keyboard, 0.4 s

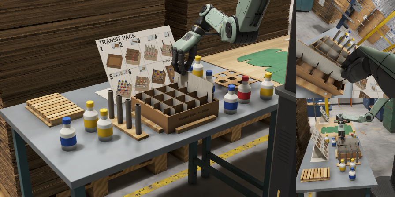R 138 623 1749, -10 100 0, -83 -8 -54, 0, tips 20 48 148, 31 64 150, 8 65 150, -14 51 67. Base. Camera 780, -1 39 92, 100 2 0

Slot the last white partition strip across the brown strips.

> a2 f23 w3 k2 l1
